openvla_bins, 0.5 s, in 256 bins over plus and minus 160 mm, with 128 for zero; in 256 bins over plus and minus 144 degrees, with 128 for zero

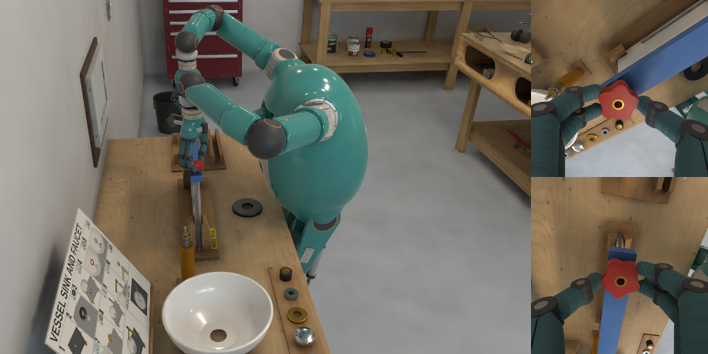R -266 -240 1834, -3 86 51, 93 -16 32, 35, tips 0 -26 145, 12 25 146, -12 26 146. L -200 -41 1506, -2 86 51, 45 -45 77, 35, tips 0 26 145, 12 -27 146, -12 -25 146. Base. Camera 1069, 3 -86 -51

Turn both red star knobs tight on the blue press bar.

128 128 129 126 176 156 40 128 125 129 128 129 128 128 131 129 128 129 127 126 176 157 39 128 130 129 128 126 129 128 126 128 128 128 128
